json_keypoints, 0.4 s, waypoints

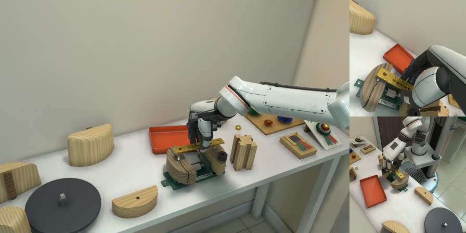R 444 329 932, 1 1 -100, 97 24 1, 21, tips 21 44 177, 34 86 179, 9 87 178, -14 58 84, -30 58 76. Base. Camera -463 561 1681, 81 -13 -57, -11 -99 6
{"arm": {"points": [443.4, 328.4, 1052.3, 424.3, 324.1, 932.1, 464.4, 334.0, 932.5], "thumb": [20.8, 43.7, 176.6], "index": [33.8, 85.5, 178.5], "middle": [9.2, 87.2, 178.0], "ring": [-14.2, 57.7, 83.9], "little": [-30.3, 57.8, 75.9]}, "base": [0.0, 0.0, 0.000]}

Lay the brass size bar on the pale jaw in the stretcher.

{"arm": {"points": [448.4, 318.4, 1058.1, 435.6, 319.3, 938.1, 462.0, 317.7, 938.1], "thumb": [22.2, 55.7, 173.7], "index": [32.5, 78.1, 176.2], "middle": [8.2, 83.2, 176.0], "ring": [-14.1, 58.8, 80.1], "little": [-30.5, 59.1, 72.2]}, "base": [-0.2, 0.2, 0.001]}
